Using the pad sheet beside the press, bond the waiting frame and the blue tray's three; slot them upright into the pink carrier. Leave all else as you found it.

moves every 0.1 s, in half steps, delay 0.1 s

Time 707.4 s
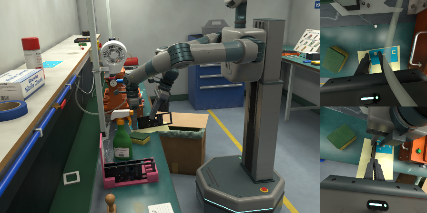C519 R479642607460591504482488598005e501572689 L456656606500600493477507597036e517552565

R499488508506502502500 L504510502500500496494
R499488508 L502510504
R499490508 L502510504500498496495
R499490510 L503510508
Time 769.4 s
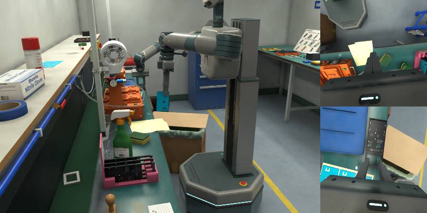C519 R453656800497595531599500510035e510569840 L499605593493600502515503401000e560539528

R500460502
R504448500
R504444500
R502444498
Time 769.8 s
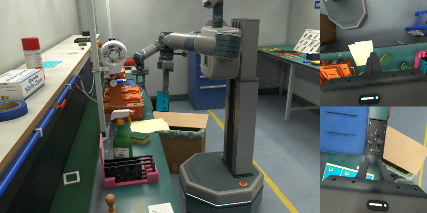C519 R452652800497595531600500510035e510567840 L499605593493600502515503401000e560539528

R502448500
R502456500
R502468500
R502482500
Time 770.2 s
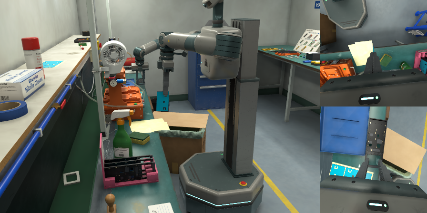C519 R452643800497595531599500510035e511565841 L499605593493600502515503401000e560539528

hold
hold
hold
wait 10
B499501500
